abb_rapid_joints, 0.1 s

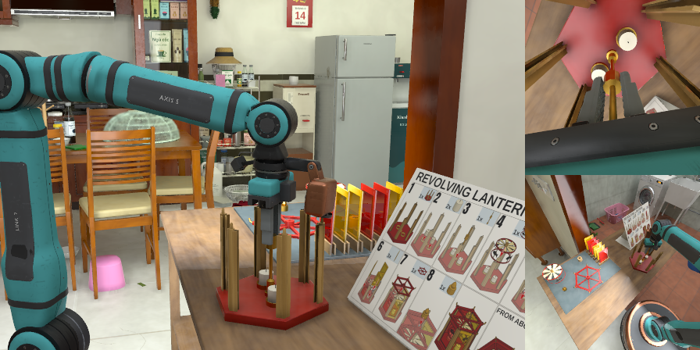R joints 33 -7 109 1 79 12, 491 -279 142, 0 1 -100, 71 70 1, 21. Camera 124 -1265 491, 33 92 -21, 94 -33 1
MoveAbsJ [33.2,-7.5,109.4,0.6,78.5,12.1], vmax, fine, tool0;
g_MoveTo 21.0;

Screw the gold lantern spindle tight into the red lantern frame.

MoveAbsJ [33.1,-7.4,109.4,0.4,78.4,51.2], vmax, fine, tool0;
g_MoveTo 0.0;
